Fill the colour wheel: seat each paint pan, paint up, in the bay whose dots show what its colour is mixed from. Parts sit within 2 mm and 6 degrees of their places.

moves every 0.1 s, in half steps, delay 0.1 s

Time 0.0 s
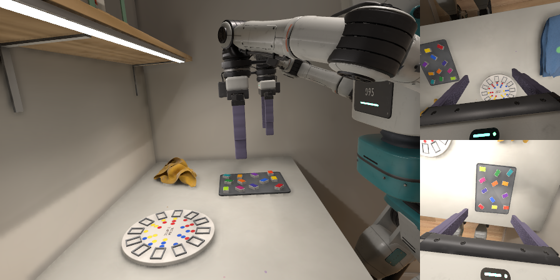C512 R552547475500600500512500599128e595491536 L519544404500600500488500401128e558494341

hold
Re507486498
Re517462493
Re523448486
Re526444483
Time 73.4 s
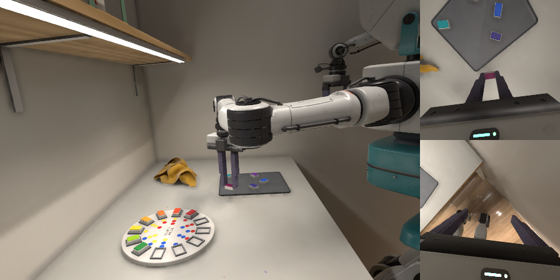C512 R638547526500600500586500552128e707460507 L513587449500600500584500446030e521523375

L466498448499462501500
L466500448499464501500
L464500447500464500500
L464500447500462500500
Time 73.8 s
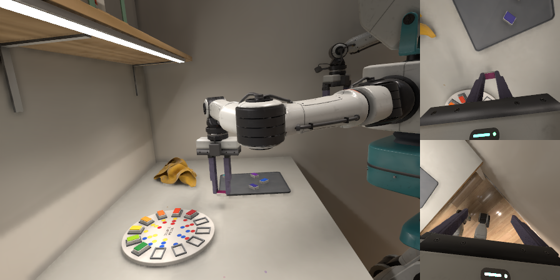C512 R638547526500600500586500552128e707460507 L505587437500600500596500472030e525522366

L467500447500462500500
L469500448500462500500
L466500448499462501500
L466500448499464501500
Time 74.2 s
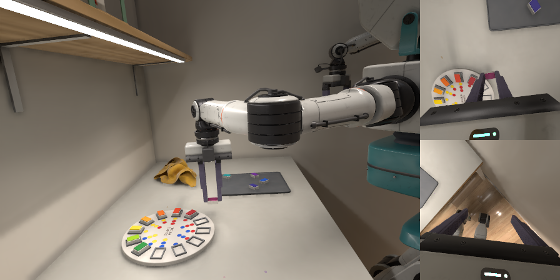C512 R638547526500600500586500552128e707460507 L498587425500600500600500502030e529520357

L467502449500464500500
L471506455500464500500
L477508466500466500500
L486508480499474501500
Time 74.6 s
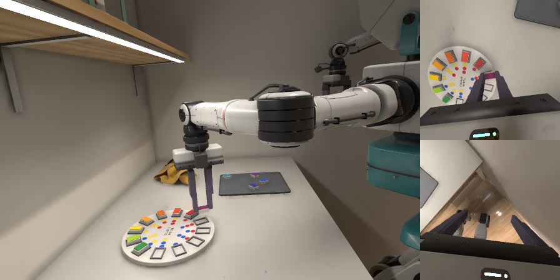C512 R638547526500600500586500552128e707460507 L491588415500600500596500529030e532518352

L494506489499486501500
L498506496500494500500
L499506499
L500506500
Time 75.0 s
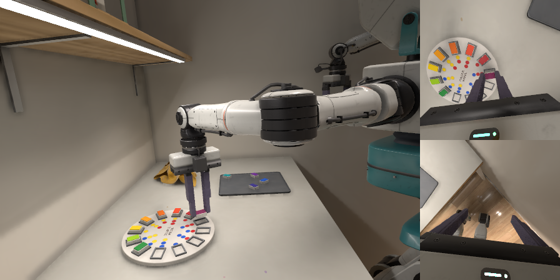C512 R638547526500600500586500552128e707460506 L489589412500600500592500539030e533518351

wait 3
L500500500
hold
hold
L500508500
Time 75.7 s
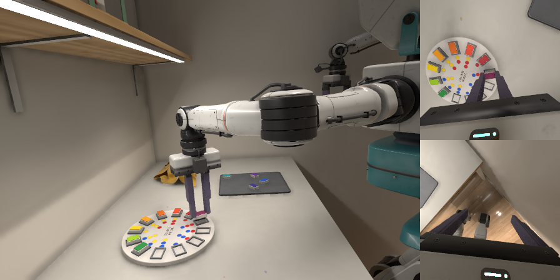C512 R638547526500600500586500552128e707460506 L490590412500600500592500539030e533518351

L500514500
L500516500
L500514500
L500512500
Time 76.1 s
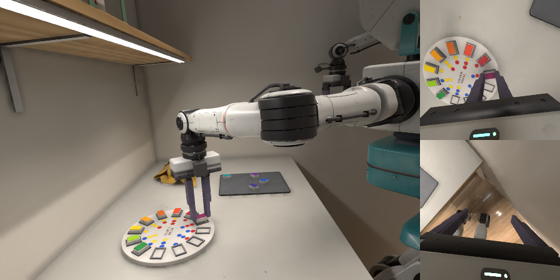C512 R638547526500600500586500552128e707460506 L490593412500600500592500539030e533518351

L500510500
L500508500
hold
hold
L500504500500500500510
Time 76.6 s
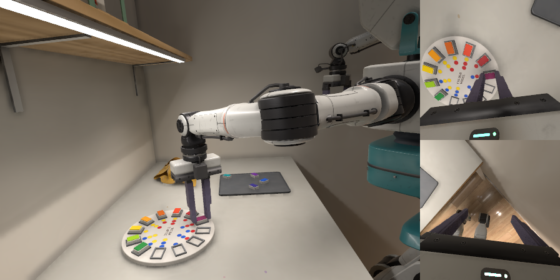C512 R638547526500600500586500552128e707460506 L490594412500600500592500539030e533518351

L500502500500500500509
hold
L500500500
L500496500
L500492500
L500480500
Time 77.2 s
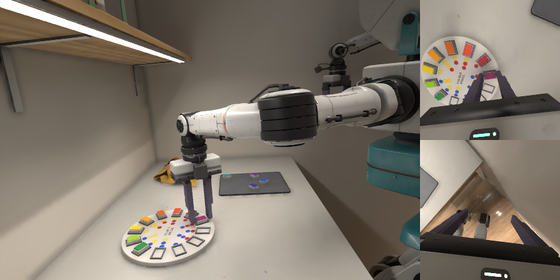C512 R638547526500600500586500552128e707460506 L490594412500600500592500539039e533518351

L501468501500500500489
L506470511
L514480523
L528492544
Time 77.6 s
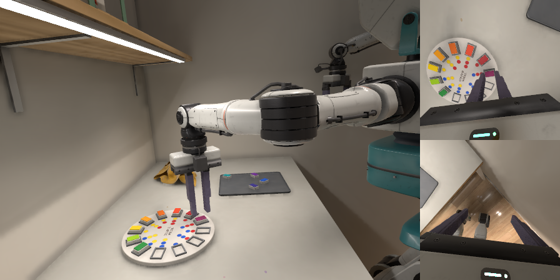C512 R638547526500600500586500552128e707460506 L490588413500600500592500539028e533517351

L539498564500498500500
L548500578
L553500582500498500500
L551500584
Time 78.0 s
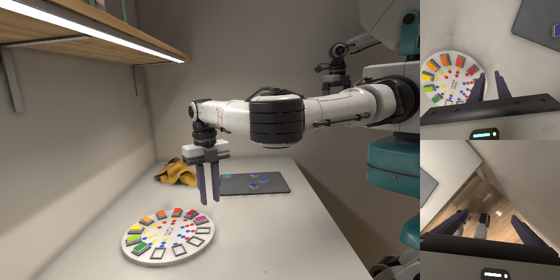C512 R638547526500600500586500552128e707460506 L498587426500600500592500540028e529520358

L553500585501498499500e471512563
L553500585e473508567
L551500584500498500500e476508572
L551500584
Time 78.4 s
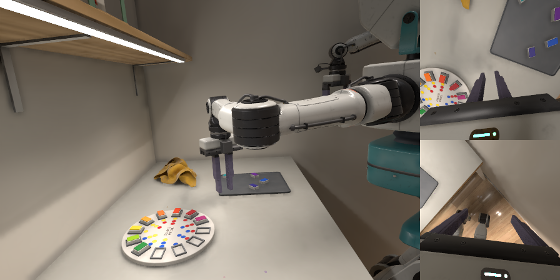C512 R638547526500600500586500552128e707459507 L510587445500600500591500541028e522522371

L554500583
L554500583501498499500
L551500584
L551500584500498500500
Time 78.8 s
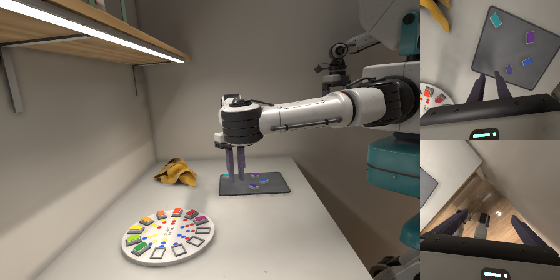C512 R638547526500600500586500552128e707460506 L522587464500600500591500542028e519525389

L551500584
L551504584501498501500
L551508581503498500500e515498583
L545512570e517502568
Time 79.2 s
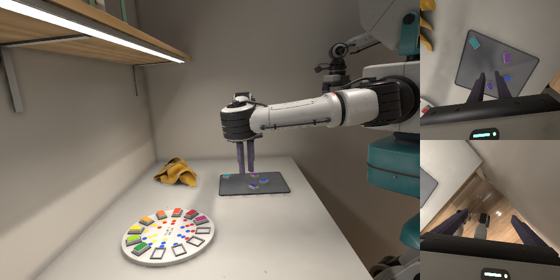C512 R638547526500600500586500552128e707460506 L533587483500600499590500544028e520527409

L534516555500498500500e517508556
L520518534
L511512518
L503510505503500500500
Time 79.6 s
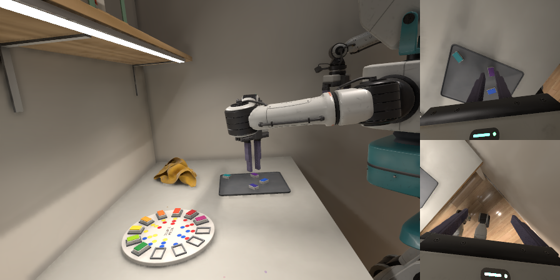C512 R638547526500600500586500552128e707459507 L541590495500600499589500545028e523528423

L501508501
L500506500
hold
hold
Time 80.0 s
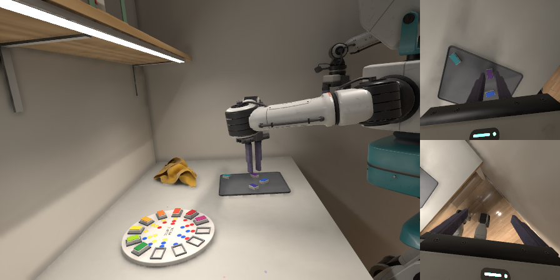C512 R638547526500600500586500552128e707459507 L542592496500600500589500545028e524529423

hold
L500508500
L500516500
L500518500
L500514500500500500486
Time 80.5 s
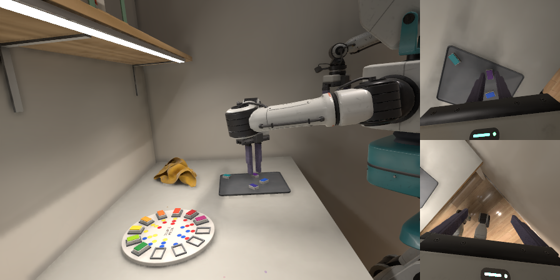C512 R638547526500600500586500552128e707459507 L541594496500600500589500545028e524529423

L500508500
L500504500
hold
hold
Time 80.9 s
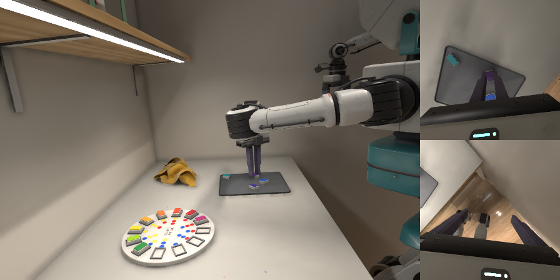C512 R638547526500600500586500552128e707459507 L541596496500600500589500545019e524530423

hold
L500502500500500500494
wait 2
L500482500
L499464499500498500500
L492458488500492500500
L484462473500486500500
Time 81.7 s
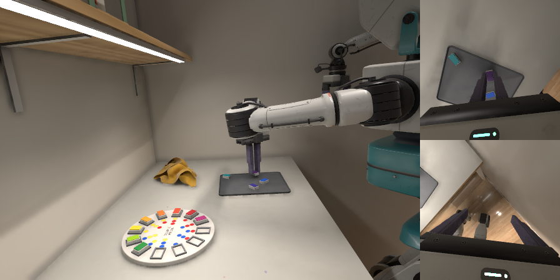C512 R638547526500600500586500552128e707459507 L541592496500600500589500546019e523529423

L473476449500480500500
L462492428500476500500
L454500413499476499500
L451500405499474499500
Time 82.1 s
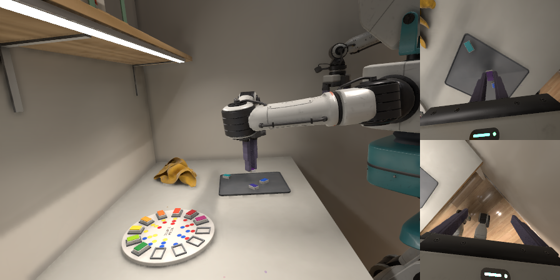C512 R638547526500600500586500552128e707459507 L536587485500600501581500558019e520527411

L449500404499474499500
L449500404499474499500
L449500404499474501500
L449500404499476501500
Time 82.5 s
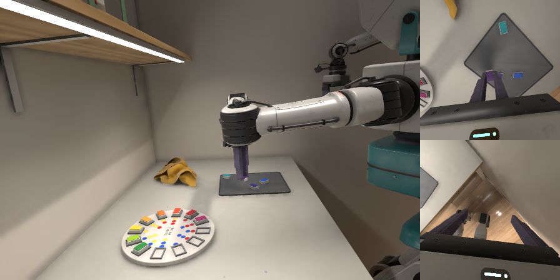C512 R638547526500600500586500552128e707459507 L524587464501600501568499573019e519525389

L448500405499476499500
L448500405499474499500
L449500404499474501500
L451500405499476501500
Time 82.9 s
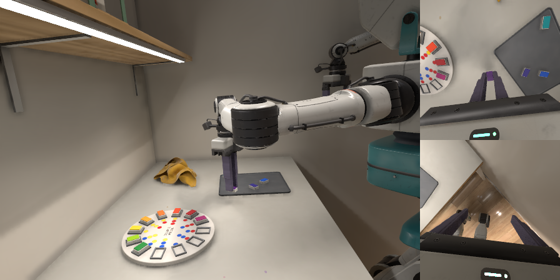C512 R638547526500600500586500552128e707459507 L513587442501600500553499585019e524522368

L451500405500476500500
L448500405500474500500e538486437
L448502405499474501500e537492447
L451502408497474500500
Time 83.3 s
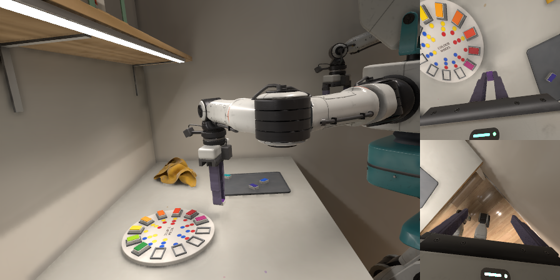C512 R638547526500600500586500552128e707460507 L502587421500600501535499594019e532518352

L459506420499474499500
L467510435500478500500
L477508460499484501500
L489506482499490501500
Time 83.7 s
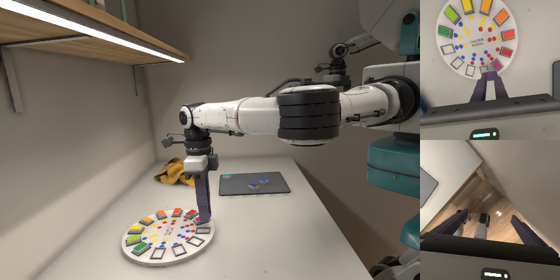C512 R638547526500600500586500552128e707460506 L493588403501600501517499599019e539516344

L497506495
L500506497
L500504500
hold
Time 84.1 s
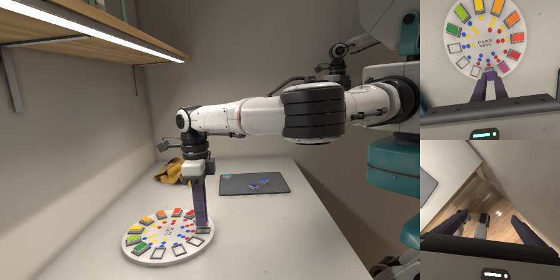C512 R638547526500600500586500552128e707460506 L491589401500600500512500599019e539516343

L500502500
L500502500
hold
hold
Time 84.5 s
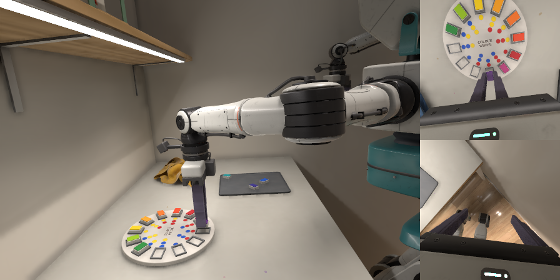C512 R638547526500600500586500552128e707460506 L491590401500600500513500599019e539516343

L500506500
L500514500
L500516500
L500514500
L500512500
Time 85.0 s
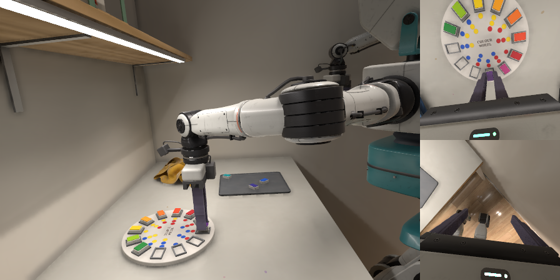C512 R638547526500600500586500552128e707460506 L491592401500600500513500599019e539516344

L500512500
hold
hold
L500506500
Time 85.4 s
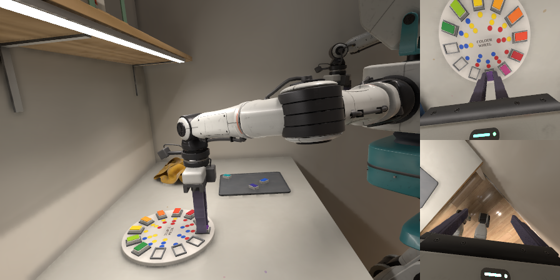C512 R638547526500600500586500552128e707460506 L491594401500600500513500599019e539515344

hold
L500506500500498500510
L500504500500498500509
L500502500500500500500
hold
L500496500
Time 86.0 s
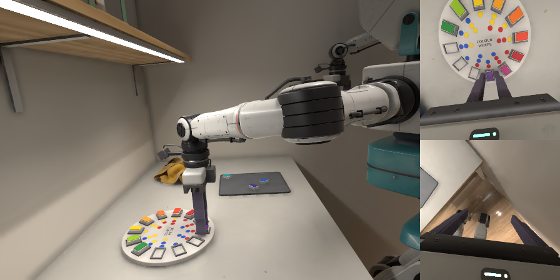C512 R638547526500600500586500552128e707460506 L491594401500600500512500599028e539516344

L500494500
L500492500
L500480500
L501468501500502500500
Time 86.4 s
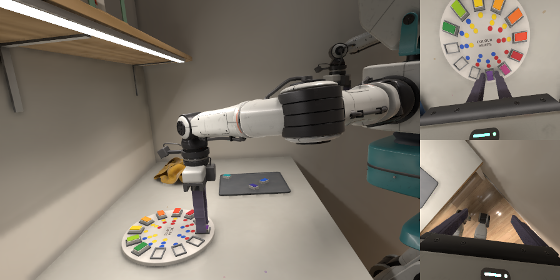C512 R638547526500600500586500552128e707460506 L491593401500600500512500599028e539515344

L508470509500508500500
L516480525500516500500
L530490548500522500500
L545496567500528500500
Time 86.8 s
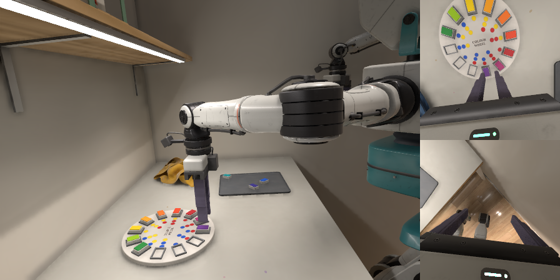C512 R638547526500600500586500552128e707460506 L494587405500600500520500598028e539515344

L554500578499530499500
L556500585500528500500
L559502587501528499500
L559500587501530499500
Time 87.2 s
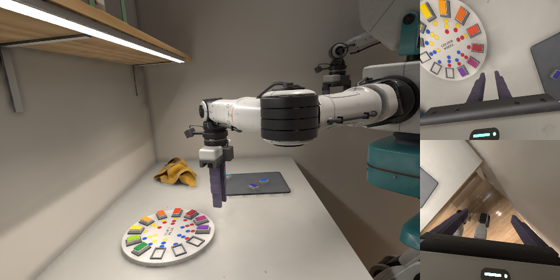C512 R638547526500600500586500552128e707460506 L506587422499600500542500591028e533517351

L559500587500530500500
L559500587500528500500
L559500587501528499500e466514577
L557500586501528499500e471510581
